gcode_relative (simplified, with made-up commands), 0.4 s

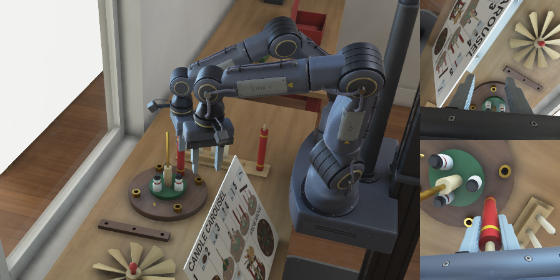R 534 49 901, 0 0 -100, 52 -85 0, 24. L 363 360 1087, 0 0 -100, 87 50 0, 44. Base. Camera 98 1337 1873, 21 -79 -57, -96 -29 4

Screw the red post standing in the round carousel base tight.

T1 G91 G1 X-0.3 Y0.3 Z-0.4 A0.0 B-0.1 C0.9 S36.7
